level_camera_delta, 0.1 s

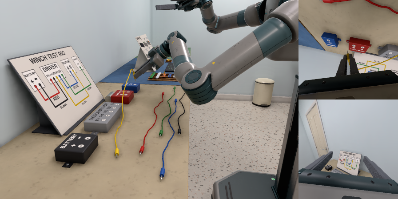R 79 -79 1257, -87 7 -50, -46 25 85, 128. L -63 257 1145, -71 65 28, -6 34 -94, 10. Camera 1187, 0 32 95, 100 0 0

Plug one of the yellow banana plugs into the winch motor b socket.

R500500500500500500500 L474506495467500513490
